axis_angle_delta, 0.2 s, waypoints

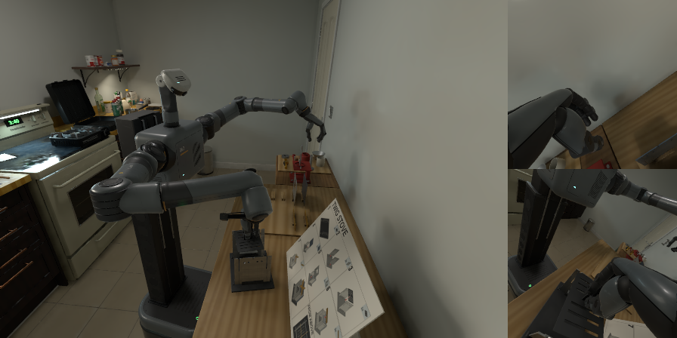R 472 -264 164, -2 3 -100, -35 94 3, 0, tips 16 38 123, 24 51 125, 6 54 124, -13 47 121. L 633 373 321, 2 -2 -100, -98 -19 -2, 28, tips 17 -24 123, 25 -69 125, 6 -69 125, -15 -70 121. Camera 667 -893 710, -25 87 -42, 96 28 2

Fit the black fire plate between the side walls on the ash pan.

right position: 0.4 0.5 -0.2; rotation: -0.05 0.24 -0.97 2.3; thumb: 0.6 2.8 -1.3; index: -0.2 -2.0 -1.0; middle: 0.0 -1.0 -0.5; ring: 0.0 0.0 0.0
left position: 0.0 0.0 0.0; gripper: 2.8; thumb: 0.0 0.0 0.0; index: 0.0 0.0 0.0; middle: 0.0 0.0 0.0; ring: 0.0 0.0 0.0
